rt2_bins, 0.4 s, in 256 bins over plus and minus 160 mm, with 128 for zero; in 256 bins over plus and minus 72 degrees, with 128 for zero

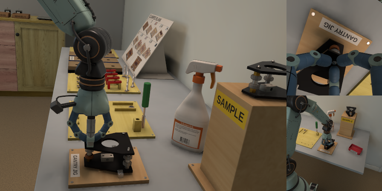R 368 -186 70, 0 0 -100, 23 97 0, 11, tips 0 -13 133, 12 7 133, -12 7 133. Base. Camera 204 -803 440, 41 84 -34, 91 -40 10

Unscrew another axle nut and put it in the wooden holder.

0 128 128 128 128 129 42 235 128 128 128 128 128 128 128 128 128 128 128 128
